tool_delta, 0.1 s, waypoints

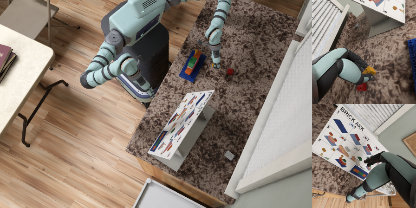R -124 1578 618, 0 100 0, 69 0 -73, 81, tips 13 -10 103, 18 89 104, 3 90 105. L 253 1776 840, 5 100 -1, -24 2 97, 11, tips 13 -26 104, 17 -49 105, 4 -49 105. Base. Camera 1870, -4 95 32, 100 5 0

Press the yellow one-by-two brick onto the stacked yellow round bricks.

R500500500500500500500 L530549472499498465489t502484495i499511496m500505498 B500500500
